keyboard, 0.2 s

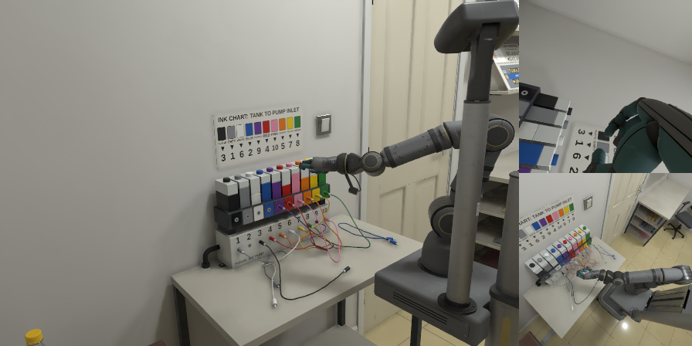R 136 323 1192, -47 36 80, -86 -39 -33, 10, tips 15 23 90, 14 56 91, 5 37 62. Base. Camera 696, -1 26 96, 100 5 0

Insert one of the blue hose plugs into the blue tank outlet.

> d19 f2 w34 k3 e14 j8
